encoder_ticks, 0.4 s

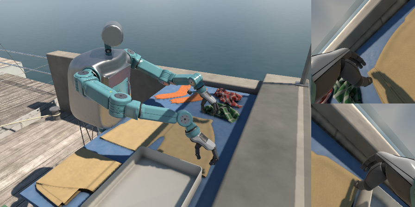R joints 95 30 -98 49 -109 48 -141, 733 -303 71, 0 0 -100, 99 -16 0, 43, tips 15 18 124, 21 76 125, 4 76 125. L joints 68 15 -45 70 31 -74 26, 679 128 69, 0 0 -100, -99 16 0, 43, tips 15 -18 124, 21 -76 125, 4 -76 125. Torso joints 246. Base. Camera 818 -1096 752, -33 83 -46, 93 36 -3
3130,2386,937,2605,808,2592,440,43,15,18,124,21,76,125,4,76,125,2819,2223,1535,2849,2399,1210,2347,43,15,-18,124,21,-76,125,4,-76,125,246,0,0,2048

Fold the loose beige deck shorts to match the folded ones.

3108,2368,939,2562,813,2567,421,44,15,18,124,21,77,125,4,76,125,2821,2198,1528,2792,2388,1252,2338,44,16,-17,124,21,-76,125,4,-75,125,246,0,0,2048
